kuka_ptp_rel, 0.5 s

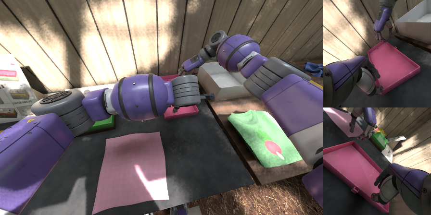R joints 102 34 -63 38 106 -79 -98, 652 -267 99, 23 0 -97, 0 100 0, 22, tips 15 28 124, 21 66 125, 4 65 125, -13 66 122. L joints 99 2 -86 102 34 -100 92, 458 -131 100, 0 0 -100, -100 0 0, 22, tips 15 -28 124, 21 -66 125, 4 -65 125, -12 -66 122. Torso joints 406. Base. Camera 169 -16 480, 61 -13 -78, -21 -98 0

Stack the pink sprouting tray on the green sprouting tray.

R: PTP_REL {A1 -2.33, A2 -1.85, A3 0.83, A4 -4.14, A5 -0.36, A6 1.36, A7 -3.99}
L: PTP_REL {A1 -2.78, A2 -0.15, A3 -2.37, A4 -1.91, A5 -3.11, A6 2.63, A7 0.56}
